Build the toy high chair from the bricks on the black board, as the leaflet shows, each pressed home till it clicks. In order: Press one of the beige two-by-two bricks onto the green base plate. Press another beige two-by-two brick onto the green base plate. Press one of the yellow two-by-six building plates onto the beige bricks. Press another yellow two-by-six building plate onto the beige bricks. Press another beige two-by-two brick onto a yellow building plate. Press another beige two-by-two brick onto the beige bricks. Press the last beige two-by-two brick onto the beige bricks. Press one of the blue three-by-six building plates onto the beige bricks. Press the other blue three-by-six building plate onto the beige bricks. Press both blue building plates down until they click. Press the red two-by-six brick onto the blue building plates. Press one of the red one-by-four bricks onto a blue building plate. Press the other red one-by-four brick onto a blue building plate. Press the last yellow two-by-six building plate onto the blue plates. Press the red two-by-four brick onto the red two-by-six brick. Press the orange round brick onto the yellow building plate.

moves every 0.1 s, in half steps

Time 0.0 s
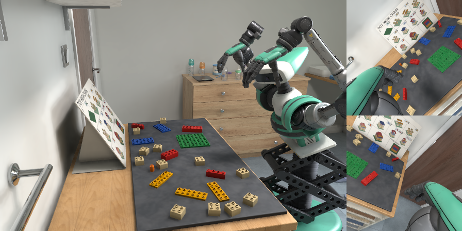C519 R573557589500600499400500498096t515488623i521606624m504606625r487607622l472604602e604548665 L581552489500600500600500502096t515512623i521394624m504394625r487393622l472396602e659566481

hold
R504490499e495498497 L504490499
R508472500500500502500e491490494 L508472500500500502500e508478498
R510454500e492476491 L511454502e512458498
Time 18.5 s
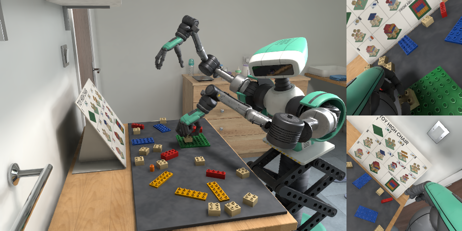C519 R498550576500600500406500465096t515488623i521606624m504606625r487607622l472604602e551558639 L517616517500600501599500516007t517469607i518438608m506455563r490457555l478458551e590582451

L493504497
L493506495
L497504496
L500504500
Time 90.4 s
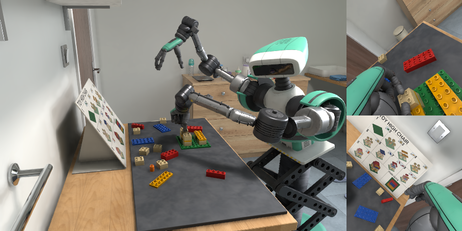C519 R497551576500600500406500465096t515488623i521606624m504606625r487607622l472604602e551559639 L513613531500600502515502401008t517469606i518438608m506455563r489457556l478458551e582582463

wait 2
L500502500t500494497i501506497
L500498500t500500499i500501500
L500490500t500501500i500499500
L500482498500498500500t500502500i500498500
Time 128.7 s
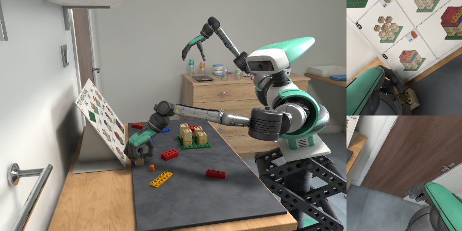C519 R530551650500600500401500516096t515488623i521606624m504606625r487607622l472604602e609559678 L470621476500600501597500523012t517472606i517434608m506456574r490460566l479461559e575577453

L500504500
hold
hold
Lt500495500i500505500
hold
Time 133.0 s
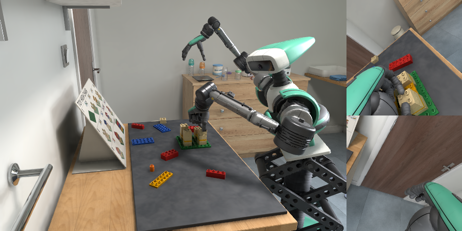C519 R531551650500600500401500516096t515488623i521606624m504606625r487607622l472604602e609559678 L531608517501600500517500401008t517469606i518438608m507455562r490457555l478458551e593582441

L502534502t500493497
L504536499508502500500t501491496i502510497
L504534497520502500500t501490496i502511497
L502534498508500498500t501489497i502512497
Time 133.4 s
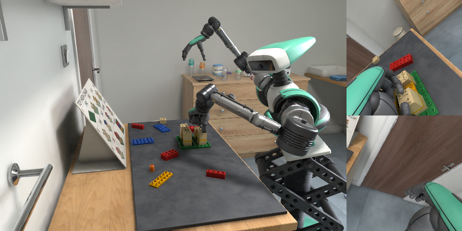C519 R531551650500600500401500516096t515488623i521606624m504606625r487607622l472604602e609559678 L531609517499600505517505402008t517469604i518436606m507455562r490457555l478458551e595583440

L502530502491500496500t501489497i502514496
L501516504
L502502502495502497500
L502500502
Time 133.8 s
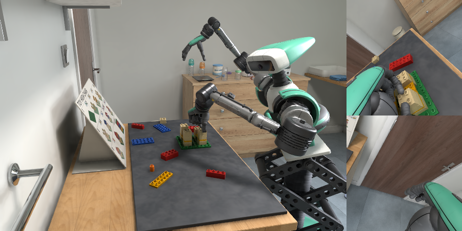C519 R531551650500600500401500516096t515488623i521606624m504606625r487607622l472604602e609559678 L531609517501600502517501402008t517469606i518438607m507455562r490457555l478458551e594583441

hold
hold
hold
L502500500t501491496i502509496
L502498500t500497499i500503499
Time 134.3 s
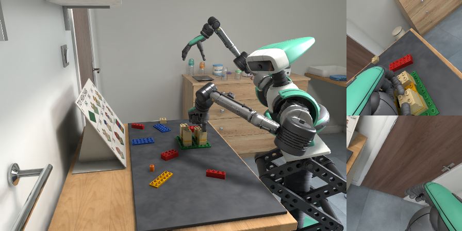C519 R530551650500600500401500516096t515488623i521606624m504606625r487607622l472604602e609559678 L531608517501600501517501401008t517469607i518438608m507455562r490457555l478458551e593582441

L502490500t500501500i500499500
L500480502t500502500
L494474509t500503500i500498499
L485474524t500502500i500496500m500501503r500502502l500501502e475480516
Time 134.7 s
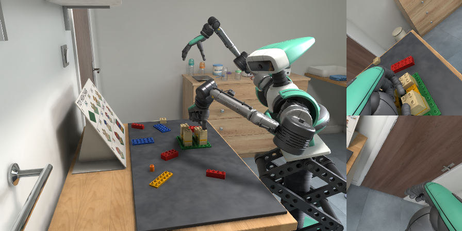C519 R531551650500600500401500516096t515488623i521606624m504606625r487607622l472604602e609559678 L531605518501600501517501401010t517471607i518437608m507455562r490457555l478458551e592581441

L466484552500502500500m500501506r500501503l500501503e451466531
L447494580r500502507l501503504
L437508599500502500500m500500506r500500505l501501505
L430514606500502500500m500500506r500501503
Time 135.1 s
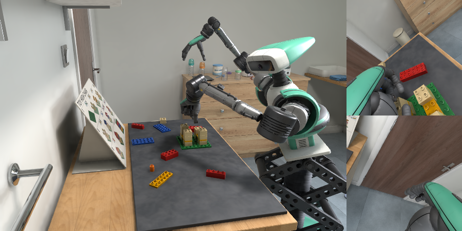C519 R530551650500600500401500516096t515488623i521606624m504606625r487607622l472604602e609559678 L522603532501600501516501401012t517472607i518434608m507456569r490459562l479461555e579574450

L431518608500502502500m500500505r500500502l500500503
L431520608500502502500r500500502e420480588
L431522608500504502500r500500502l500500502e425484599
L429524609m500500501r500500502e430494606
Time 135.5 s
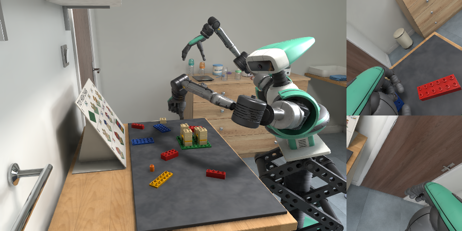C519 R530551650500600500401500516096t515488623i521606624m504606625r487607622l472604602e609559678 L508607554502600500513500401012t517472607i518434608m507456573r490459564l478461559e562570468

L429526609500502502500e439504611
L430526606501502504500r500501501e447510617
L433526602r500501501e458512621
L440526592500502502500
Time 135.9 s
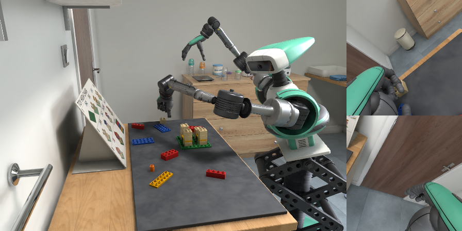C519 R530551650500600500401500516096t515488623i521606624m504606625r487607622l472604602e609559678 L494612576501600500512500401012t517472607i518434608m507456574r490460566l478461559e551571492

L455526571
L471524547500500502500
L486514519
L495504505
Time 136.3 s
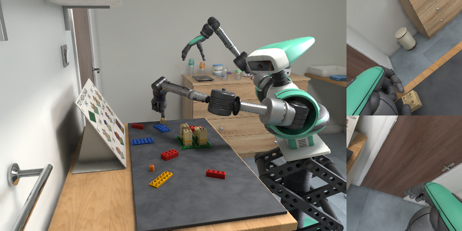C519 R530551650500600500401500516096t515488623i521606624m504606625r487607622l472604602e609559678 L487617587501600500511500401012t517472607i518434608m507456574r490460566l478461559e549575507

L500498498500500502500
hold
L500500500
hold
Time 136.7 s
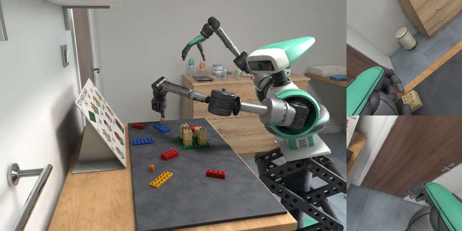C519 R530551650500600500401500516096t515488623i521606624m504606625r487607622l472604602e609559678 L487617587500600500511500401012t517472607i518434608m507456574r490460566l478461559e549575507

L500504500
L500512500
L498516500
L498518500
